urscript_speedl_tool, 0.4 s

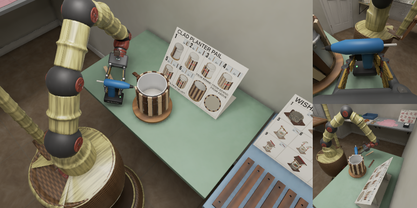R -212 882 670, -16 49 -86, -98 -16 9, 54. Base. Camera 1001, 0 83 55, 100 0 0

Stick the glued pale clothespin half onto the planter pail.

speedl(in_tool([0.008, 0.028, -0.017, 0.05, 0.02, -0.02]), a=5)
rq_move(152)
set_base([0.000, 0.000, 0.000])
